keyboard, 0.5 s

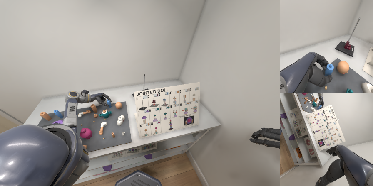R 456 355 90, 27 94 21, -62 0 78, 96, tips 15 -12 123, 21 106 124, 4 106 125, -13 107 122, -28 104 102. L -248 554 487, 69 71 -17, -23 0 -97, 22, tips 15 -26 125, 24 -63 126, 6 -63 125, -10 -40 66, -21 -40 59. Base. Camera 609, 0 68 74, 100 0 0

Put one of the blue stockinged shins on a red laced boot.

L> x17 thumb 1 -14 -4 index -1 7 -2 middle 0 4 -3 ring 0 0 -3 little 0 0 -2
